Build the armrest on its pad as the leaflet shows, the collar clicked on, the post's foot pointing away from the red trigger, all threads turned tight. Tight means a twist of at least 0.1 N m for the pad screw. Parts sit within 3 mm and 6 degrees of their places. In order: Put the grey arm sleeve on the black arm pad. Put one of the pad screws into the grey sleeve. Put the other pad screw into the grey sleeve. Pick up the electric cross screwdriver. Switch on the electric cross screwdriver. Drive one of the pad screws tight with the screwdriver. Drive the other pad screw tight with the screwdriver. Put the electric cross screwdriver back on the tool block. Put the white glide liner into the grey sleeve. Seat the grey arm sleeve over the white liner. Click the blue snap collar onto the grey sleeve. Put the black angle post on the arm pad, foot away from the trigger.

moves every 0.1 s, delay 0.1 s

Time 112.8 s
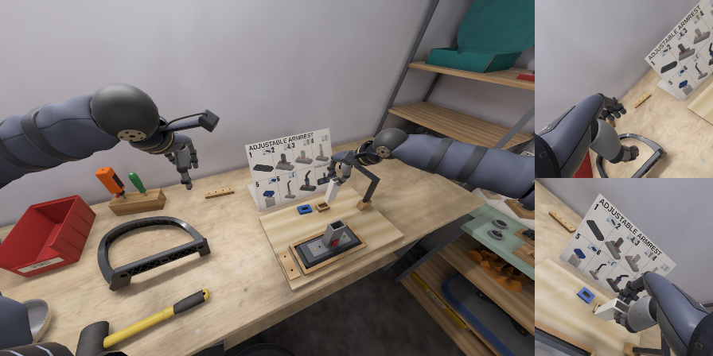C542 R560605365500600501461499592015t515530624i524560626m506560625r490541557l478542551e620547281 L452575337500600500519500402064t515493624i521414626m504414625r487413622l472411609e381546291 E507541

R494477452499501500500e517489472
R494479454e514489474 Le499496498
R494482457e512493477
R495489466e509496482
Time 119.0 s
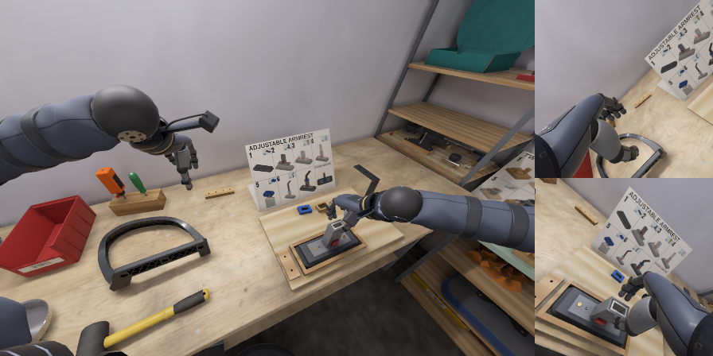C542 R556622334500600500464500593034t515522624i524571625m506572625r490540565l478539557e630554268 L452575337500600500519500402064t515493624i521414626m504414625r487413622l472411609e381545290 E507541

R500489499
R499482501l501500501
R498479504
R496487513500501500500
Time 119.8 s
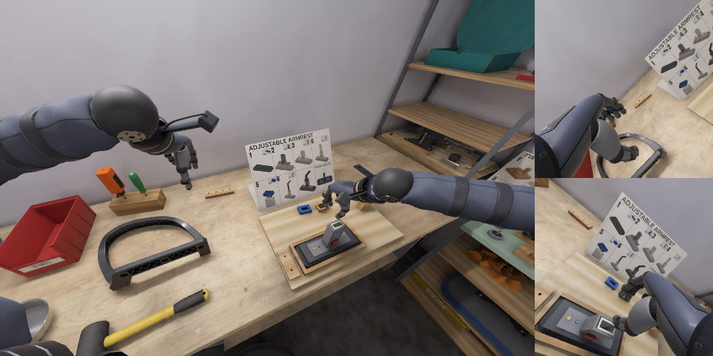C542 R552616343500600499465501594034t515522624i524572625m506572625r490540566l479539559e626551275 L452575337500600500519500402064t515493624i521414626m504414625r487413622l472411609e381545290 E507541

R493516520501502500500
R493516520501502500500
R493517521
R493517522500502500500
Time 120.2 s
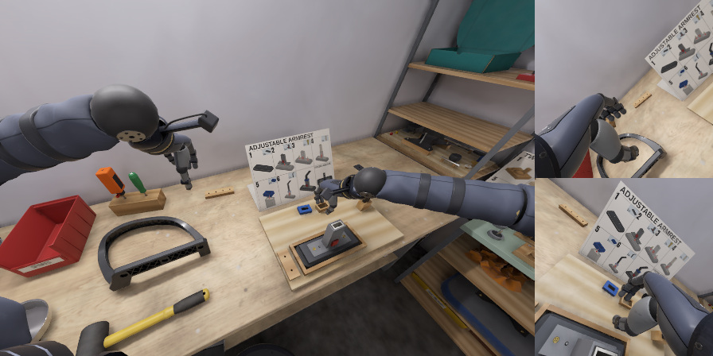C542 R549624353500600499468501595034t515522624i524572625m506572625r490540566l479539559e619555283 L452575337500600500519500402064t515493624i521414626m504414625r487413622l472411609e381545290 E507541

R492517522e484507516
R491520526501502500500e479509519
R489527532501503500500
R489530533501503500500
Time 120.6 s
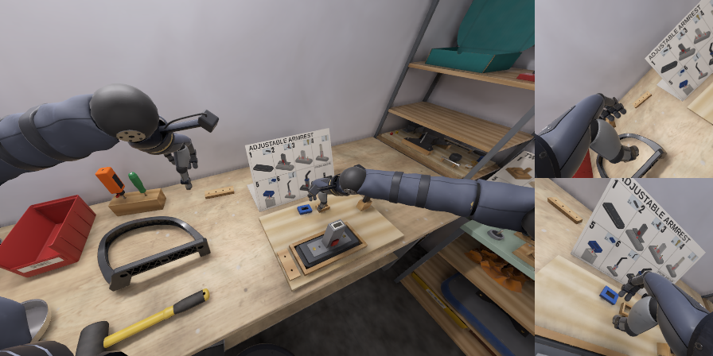C542 R545632363500600499471501596034t515522624i524572625m506572625r490540566l479539559e612558291 L452575337500600500519500402064t515493624i521414626m504414625r487413622l472411609e381545290 E507541

R490529529501502500500
R494524519501502500500
R498517508
R500509501
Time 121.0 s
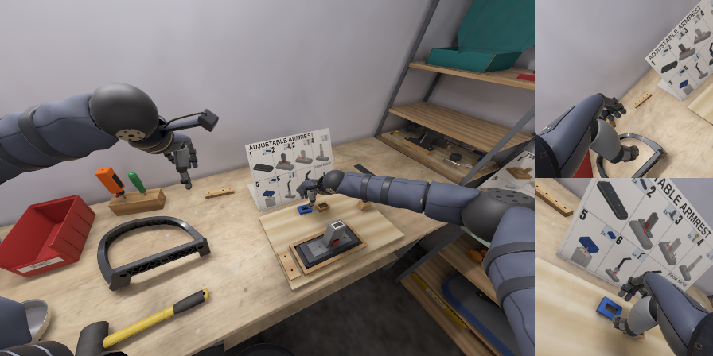C542 R541645376500600499474501597034t515522624i524572625m506572625r490540566l479539559e600568298 L452575337500600500519500402064t515493624i521414626m504414625r487413622l472411609e381545290 E507541

R500503499
hold
R500501500
hold
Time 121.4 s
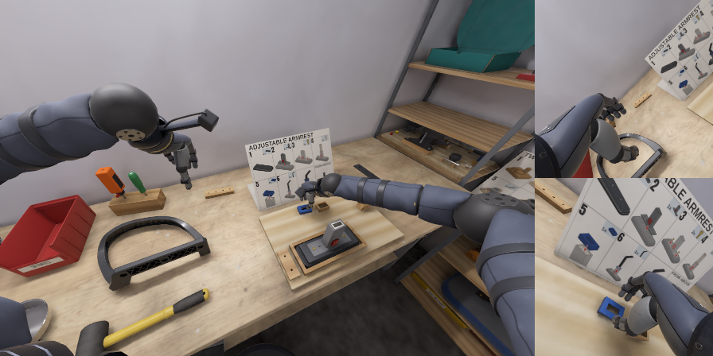C542 R541646376500600500475500597034t515522624i524572625m506572625r490540566l479539559e600568299 L452575337500600500519500402064t515493624i521414626m504414625r487413622l472411609e381545290 E507541

hold
hold
hold
hold
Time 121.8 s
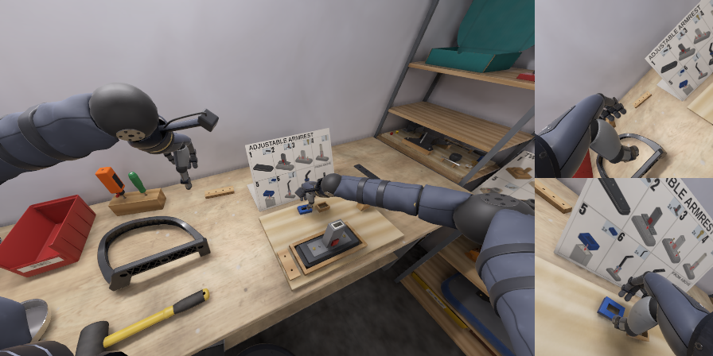C542 R541647376500600500475500597034t515522624i524572625m506572625r490540566l479539559e600568299 L452575337500600500519500402064t515493624i521414626m504414625r487413622l472411609e381545290 E507541

hold
R501499500
hold
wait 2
Rt500491500i500508500m500508500
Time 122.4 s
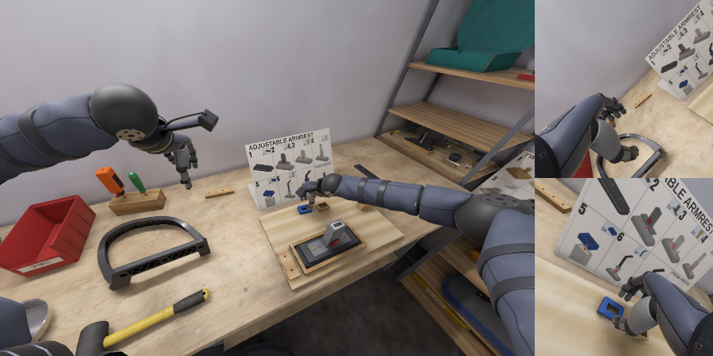C542 R541647376500600500475500597034t515522624i524572625m506572625r490540566l479539559e600568298 L452575337500600500519500402064t515493624i521414626m504414625r487413622l472411609e381545290 E507541

Rt500490500i500510500m500510500
hold
hold
hold
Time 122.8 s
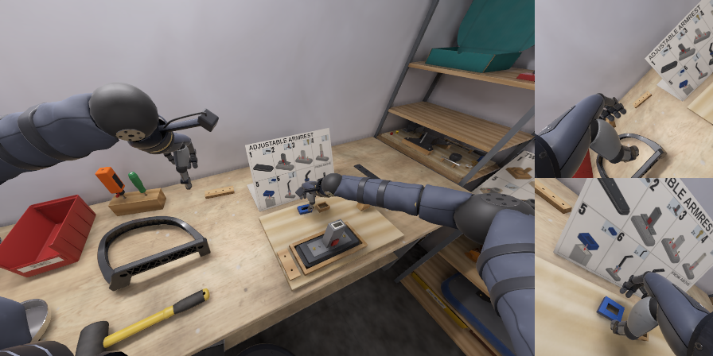C542 R541647376500600500475500597054t515513624i524581625m506582625r490540566l479539559e600568298 L452575337500600500519500402064t515493624i521414626m504414625r487413622l472411609e381545290 E507541

hold
R500503499
R500508500
R500513500e495504503
R500517500
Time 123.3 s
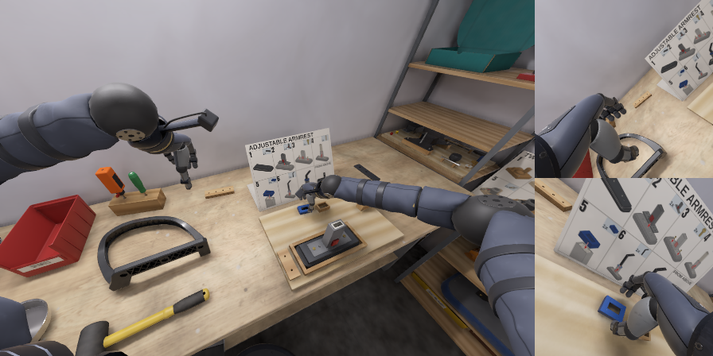C542 R541649376500600500475500597054t515512624i524581625m506582625r490540566l479539559e600569299 L452575337500600500519500402064t515493624i521414626m504414625r487413622l472411609e381545290 E507541

R500517500
R500514500
R500509500
R500504500
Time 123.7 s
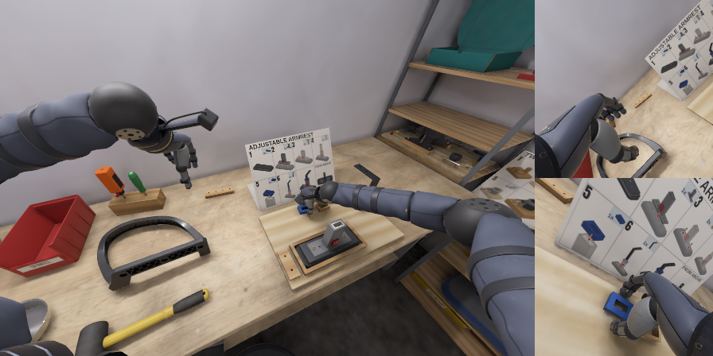C542 R541655376500600500474500597054t515512624i524581625m506582625r490540566l479539559e598572299 L452574337500600500519500402064t515493624i521414626m504414625r487413622l472411609e381545290 E507541

hold
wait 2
Rt500506500i500495500m500495500
hold
Ri500495500m500495500
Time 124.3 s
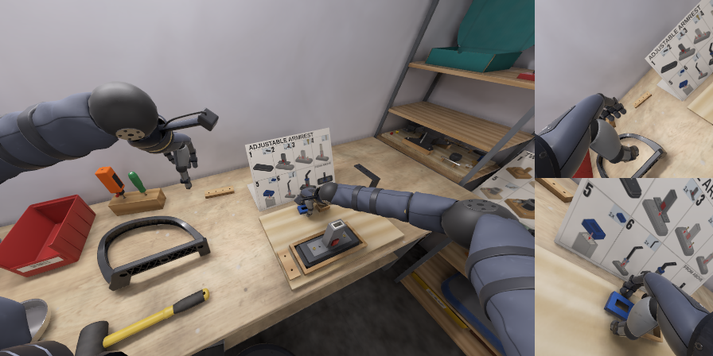C542 R541656376500600500475500597049t515515625i524579625m506579625r490540566l479539559e597573299 L452574337500600500519500402064t515493624i521414626m504414625r487413622l472411609e381545290 E507541

Rt500504500i500496500m500495500
Rt500504500i500496500m500495500
Rt500504500i500496500m500495500
Rt500504500i500496500m500495500
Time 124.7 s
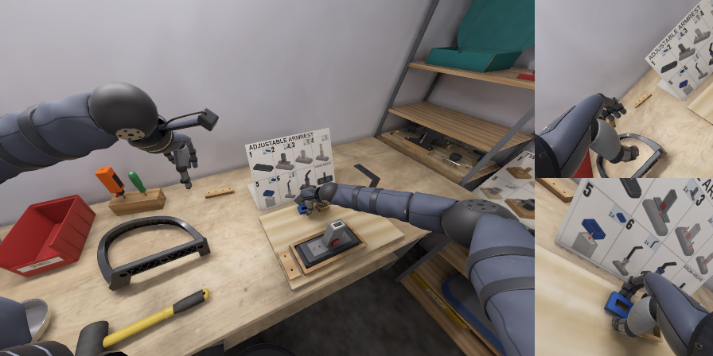C542 R541656376500600500475500597039t515520625i524574625m506573625r490540566l479539559e597573299 L452574337500600500519500402064t515493624i521414626m504414625r487413622l472411609e381545290 E507541

Rt500504500i500496500m500495500
Rt500499500i500496501m501500500
Rt500505499i500499500m500497499
Rt501517496i499495498m500492497r500500498l500500498
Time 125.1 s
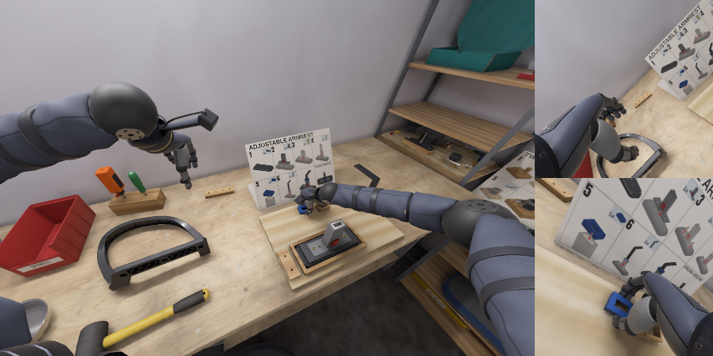C542 R541656376500600500475500597034t515521625i524570626m506570626r490540566l479539559e597573299 L452574337500600500519500402064t515493624i521414626m504414625r487413622l472411609e381545290 E507541

Rt503527492i499490497m499487495r500500497
Rt503529491i498487497m499486495r500500497l501500497
Rm500485495r500500497
R500496500i499486496r500500497l501501498
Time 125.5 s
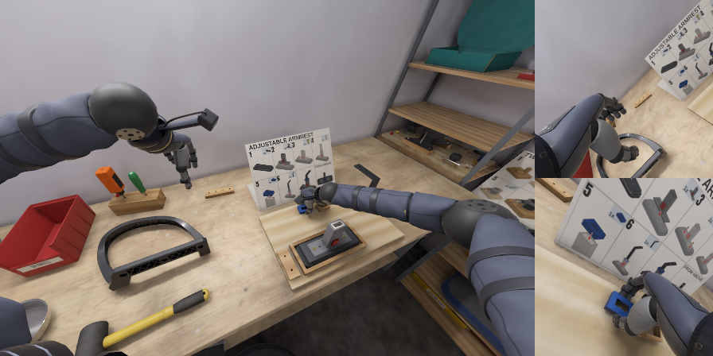C542 R541656376500600500475500597031t515524624i524570625m506570625r490540564l479539557e597573299 L452574337500600500519500402064t515493624i521414626m504414625r487413622l472411609e381545290 E507541

R500488500r500500497l500500498
R501477497r500500497l500500498
R503466493499499500500
R505459487498498500500i498488497r500501497l500501498e517472493
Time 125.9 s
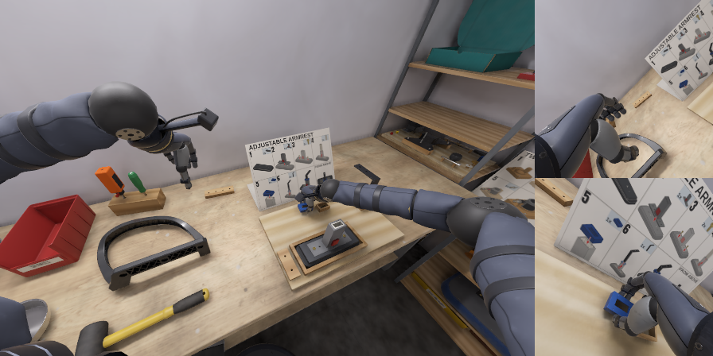C542 R541651375500600500474500597030t515524624i524569625m507569625r490540560l479539554e599570298 L452574337500600500519500402064t515493624i521414626m504414625r487413622l472411609e381545290 E507541

R507457479497498500500e521470488
R511460470496497500500e526473482 Le501500501
R514463463496496501500r499501498l500501499e529476477 Le501503501
R514471463496496501500
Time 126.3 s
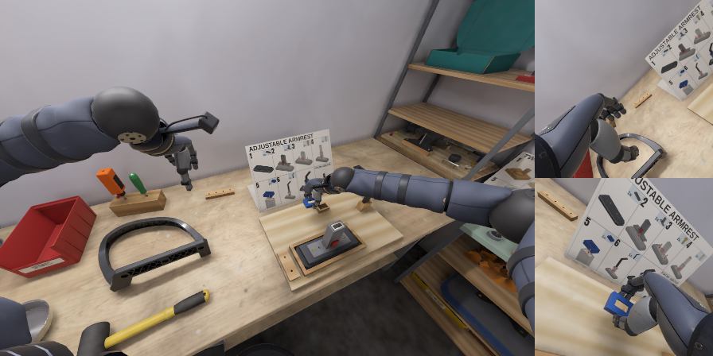C542 R545634367500600497471503596030t515524624i524569625m507569625r490541558l479540552e609559293 L452576337500600500519500402064t515493624i521414626m504414625r487413622l472411609e381545290 E507541

R511476471496497500500
R508483476496498500500r500502499l500501499
R507484479497498500500
R509483474496497500500
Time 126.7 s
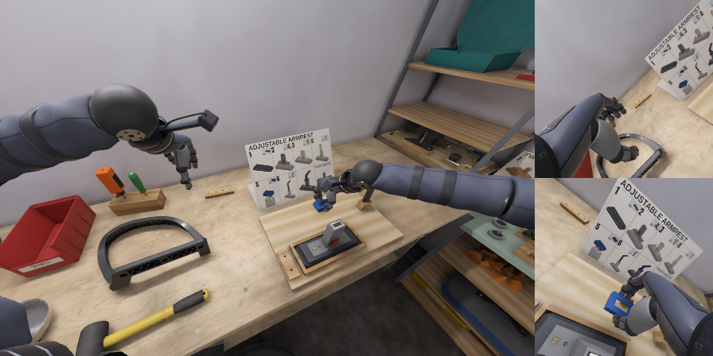C542 R550622353500600492467507594030t515524624i524569625m507569625r490542556l478542551e618552284 L452575337500600500519500402064t515493624i521414626m504414625r487413622l472411609e381545290 E507541

R512478466496496501500
R513483465496496501500e518489473 L501499499
R511495471496497500500e513496480
R506505482e508502488
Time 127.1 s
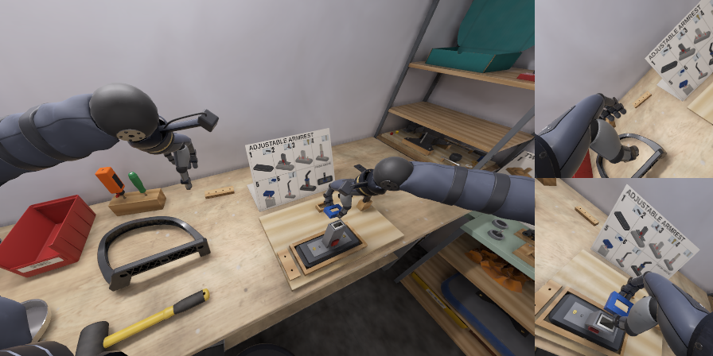C542 R555614340499599487462512592030t515524624i524569625m507569625r490543556l478542551e626548274 L452575337500600500519500402064t515493624i521414626m504414625r487413622l472411609e381545290 E507541

R502511494
R501510500
hold
hold
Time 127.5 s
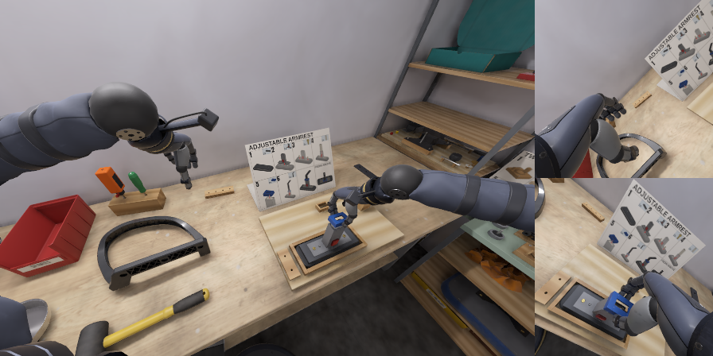C542 R557617335500599485461514591030t515524624i524569625m507569625r490543556l478542551e628550271 L452575337500600500519500402064t515493624i521414626m504414625r487413622l472411609e381545290 E507541

R500500499
hold
hold
hold
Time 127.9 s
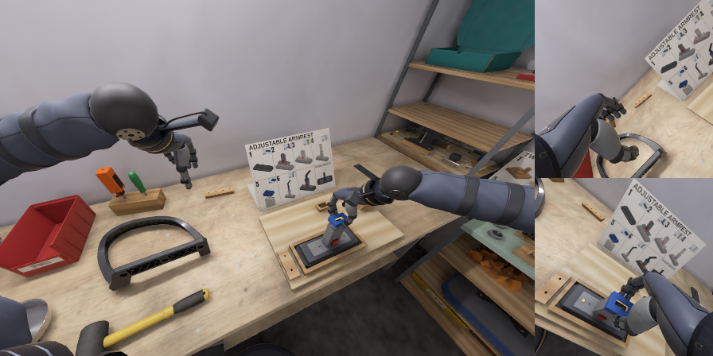C542 R557618335500599485461514591030t515524624i524569625m507569625r490543556l478542551e628550271 L452574337500600500519500402064t515493624i521414626m504414625r487413622l472411609e381545290 E507541

hold
R500502500500499501500
R500504500
R501505501
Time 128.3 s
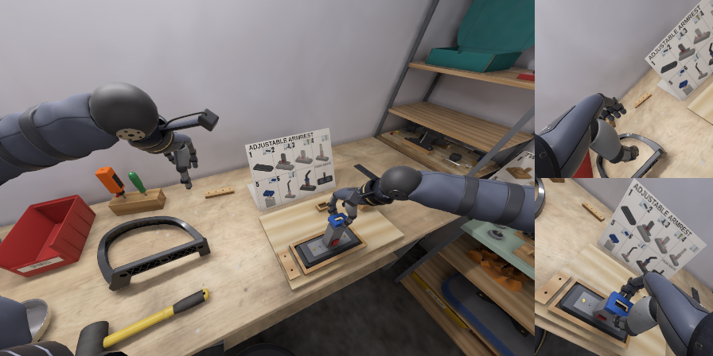C542 R556618335499599485461514591030t515524624i524569625m507569625r490543556l478542551e628550271 L452575337500600500519500402064t515493624i521414626m504414625r487413622l472411609e381545290 E507541

R500505501
R498503499
R497501498
R497501498502499496500
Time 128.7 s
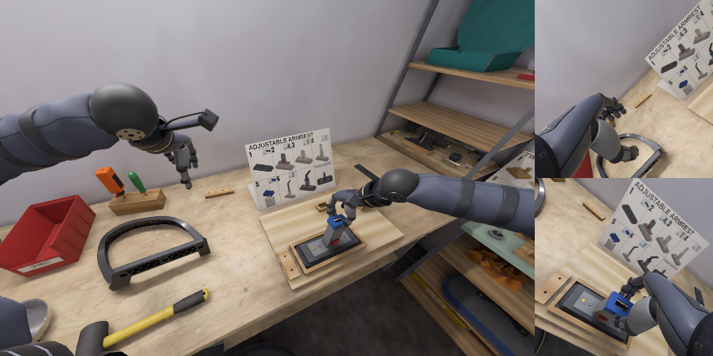C542 R556620335499599485460514591030t515524624i524569625m507569625r490543556l478542551e628551271 L452575337500600500519500402064t515493624i521414626m504414625r487413622l472411609e381545290 E507541

R497501498503499494500
R499501498502500496500
R500500497
R501500496504500501500
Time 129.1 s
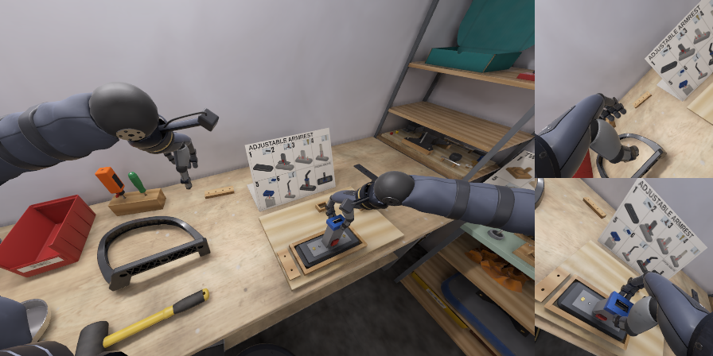C542 R556621334505599488461513591030t515524624i524569625m507569625r490543556l478542551e627551272 L452575337500600500519500402064t515493624i521414626m504414625r487413622l472411609e381545290 E507541

R501500497508500503500
R502501497508500503500
R501502497507500503500
R500502499505500502500
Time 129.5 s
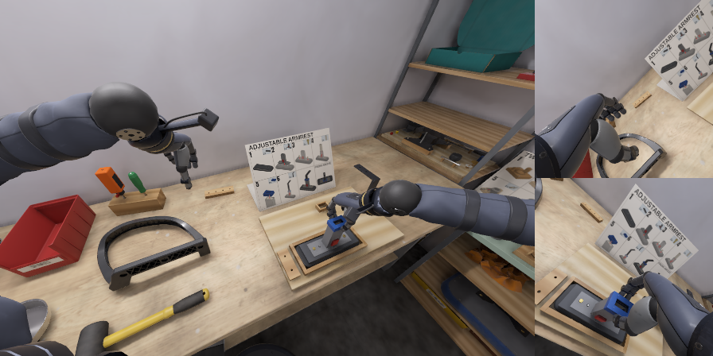C542 R556621334502600498460503592030t515524624i524569625m507569625r490543556l478542551e631553267 L452575337500600500519500402064t515493624i521414626m504414625r487413622l472411609e381545290 E507541

R500503500
R500503501
R500503501
R500502500
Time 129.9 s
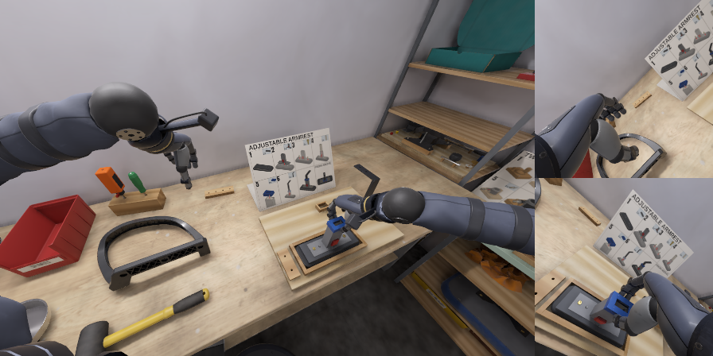C542 R556622334500600501460499592030t515524624i524569625m507569625r490543556l478542551e631555267 L452575337500600500519500402064t515493624i521414626m504414625r487413622l472411609e381545290 E507541

hold
R500501500
hold
hold
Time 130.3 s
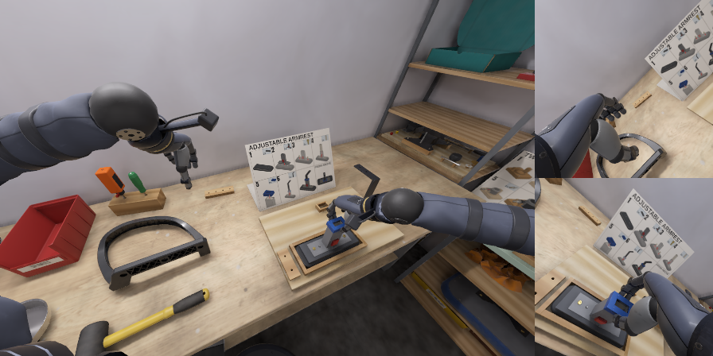C542 R556623334500600501460499592030t515524624i524569625m507569625r490543556l478542551e631555267 L452575337500600500519500402064t515493624i521414626m504414625r487413622l472411609e381545290 E507541

hold
R500501500t505540483i498481494m498480491
R500502499t506545478i497478492m498477489
R500504499t506547478i497476492m499475489
R500505500t506546477
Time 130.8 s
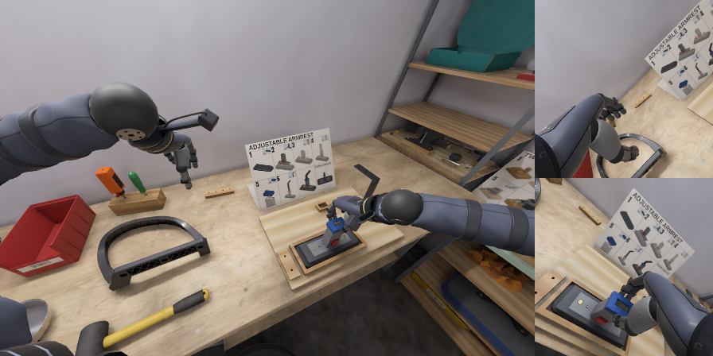C542 R556623334500600501460499592030t515525624i523569625m505569625r490543556l478542551e631555267 L452575337500600500519500402064t515493624i521414626m504414625r487413622l472411609e381545290 E507541

R500507500
R500509500
R500510500
R500512500
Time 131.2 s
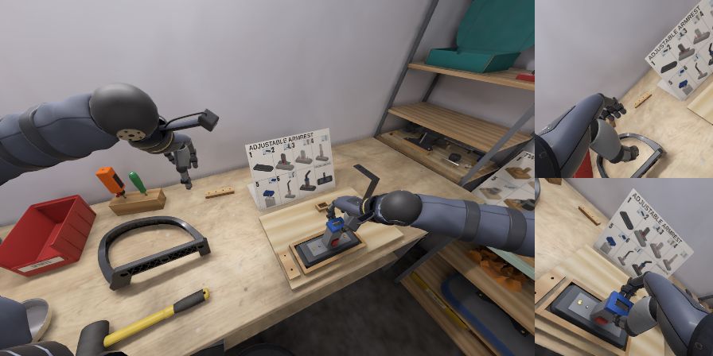C541 R556624334500600502460498592029t515525624i524569625m508569625r490543556l478542551e631556268 L452575337500600500519500402064t515493624i521414626m504414625r487413622l472411609e381545291 E507541

R500513500
hold
R500513500
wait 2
R500510499e500499501
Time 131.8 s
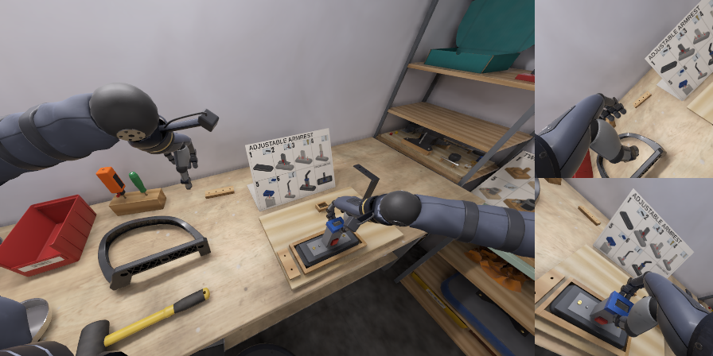C541 R556624335500600502460498592029t515524624i524568625m508568625r490543556l478542551e631556268 L452574337500600500519500402064t515493624i521414626m504414625r487413622l472411609e381545291 E507541

R500506499
R500503500
R500500499
R500499499
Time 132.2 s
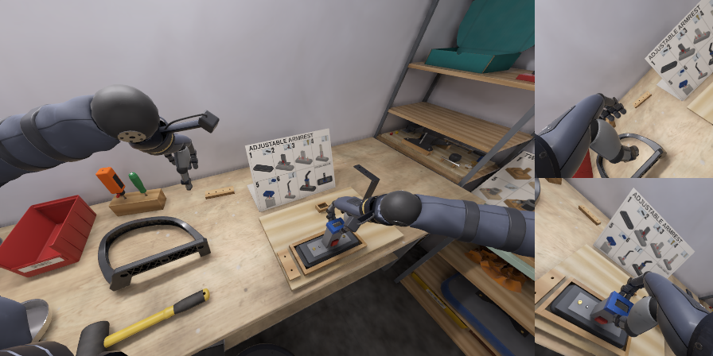C542 R556624334500600501460499592029t515524624i524568625m508568625r490543556l478542551e631555267 L452575337500600500519500402064t515493624i521414626m504414625r487413622l472411609e381545290 E507541

R499499500
R499498500
hold
R499497499
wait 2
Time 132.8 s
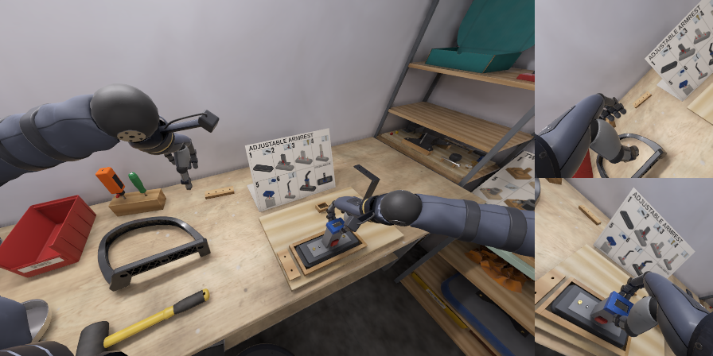C542 R556624333500600501460499592030t515524624i524569625m508569625r490543556l478542551e631555267 L452575337500600500519500402064t515493624i521414626m504414625r487413622l472411609e381545290 E507541

R500498500
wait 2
R500500500
R500501500
R500501499
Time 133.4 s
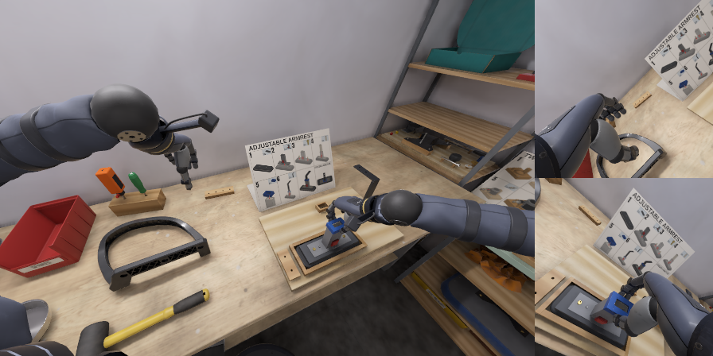C542 R556624334500600501460499592030t515524624i524569625m508569625r490543556l478542551e631555267 L452575337500600500519500402064t515493624i521414626m504414625r487413622l472411609e381545290 E507541

hold
hold
R499501500
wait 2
Rt504537485i497483494m497481492
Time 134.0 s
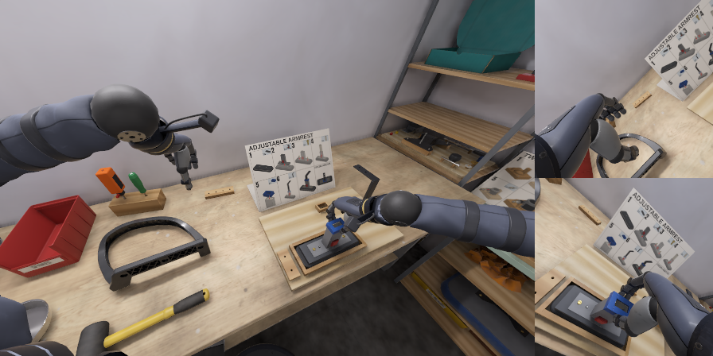C542 R556624334500600501460499592030t515524624i524568625m507569625r490543556l478542551e631555267 L452575337500600500519500402064t515493624i521414626m504414625r487413622l472411609e381545290 E507541

Rt501514497i499494499m499493498
Rt500499500i500501500m501500500
Rt501498500i501502500m501502500
Rt501498500i500503500m501503500
Rt501497500i500504500m500504500
Rt500490500i500511500m500510500r500498504l500498503
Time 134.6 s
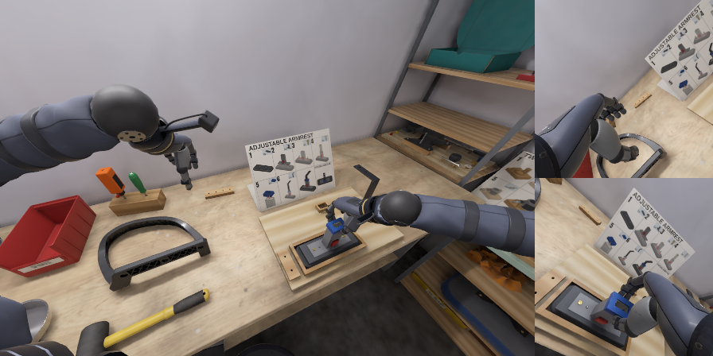C542 R556624334500600501460499592035t515521624i524571625m508571626r490543556l478542551e631555267 L452575337500600500519500402064t515493624i521414626m504414625r487413622l472411609e381545290 E507541

Rt500492500i500507500m499507500r500499504l501497505
Rt500496500r500498507l500499503
Rm499501500r500499504l501499505
Rt500501500m499500500r500500503
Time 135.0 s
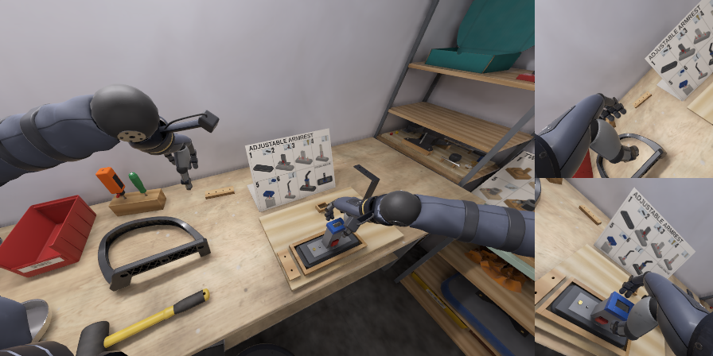C542 R556624334500600501460499592052t515513624i524579625m507579626r490541562l478540555e631555267 L452575337500600500519500402064t515493624i521414626m504414625r487413622l472411609e381545290 E507541

Rr500500502l501499504
Rr500500502
Rt500501500r500500502l500500501
R500499500r500500502
R500493500
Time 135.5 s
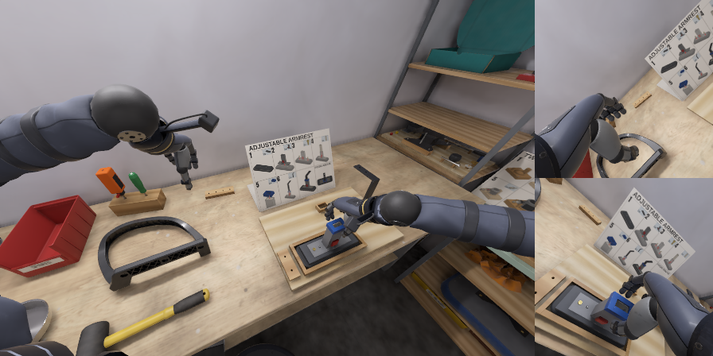C542 R556624334500600501460499592051t515514624i524579625m507579626r490541565l479539559e631555267 L452575337500600500519500402064t515493624i521414626m504414625r487413622l472411609e381545290 E507541

R501486500
R503484502500502500500
R506485506500506500500
R512487512499511500500
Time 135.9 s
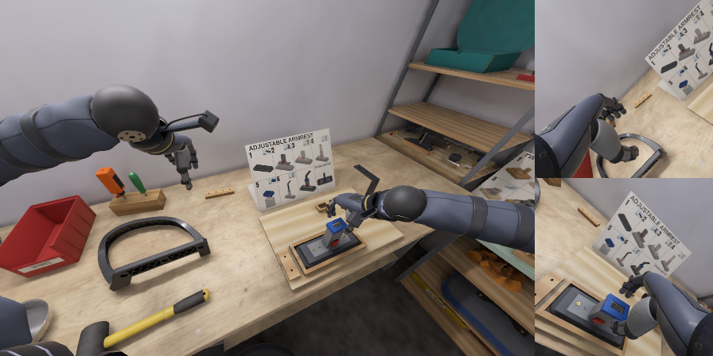C542 R557619335500600501462499593050t515514624i524579625m507579626r490541566l479539560e631553266 L452575337500600500519500402064t515493624i521414626m504414625r487413622l472411609e381545290 E507541

R517490517499515500500
R519492520500518500500
R520493522500519500500e496495507
R521494522500519499500e495493508
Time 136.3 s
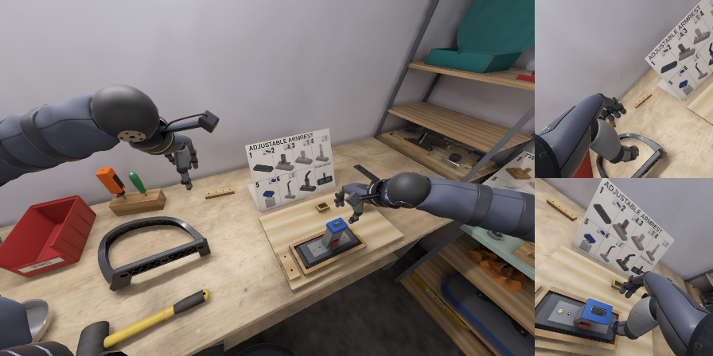C542 R564615342500600500486500599050t515514624i524579625m507579626r490541566l479539560e630551268 L452575337500600500519500402064t515493624i521414626m504414625r487413622l472411609e381545290 E507541

R521494521500519499500
R521494521500519499500
R521495522500519500500
R521495521500519500500
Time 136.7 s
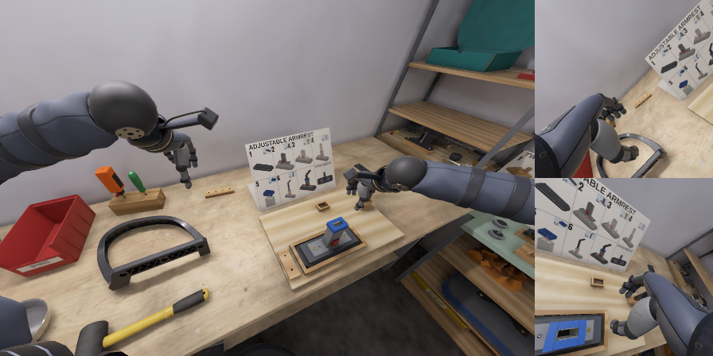C542 R573611351501600499511500599050t515514624i524579625m507579626r490541566l479539560e628549271 L452574337500600500519500402064t515493624i521414626m504414625r487413622l472411609e381545290 E507541

R520495521500519499500
R520495521500519499500
R520495521500519499500e489496515
R521495521500519499500e488495515
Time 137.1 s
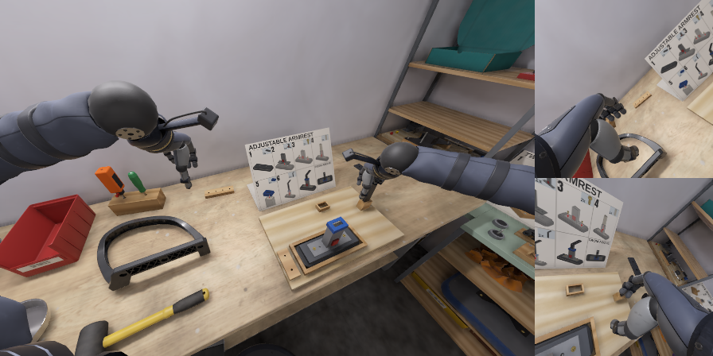C542 R583609361501600499543501590050t515514624i524579625m507579626r490541566l479539560e623548278 L452574337500600500519500402064t515493624i521414626m504414625r487413622l472411609e381545290 E507541

R521495521501519499500e488496514
R521495521501519500500
R521494522500519500500
R521495522500519499500
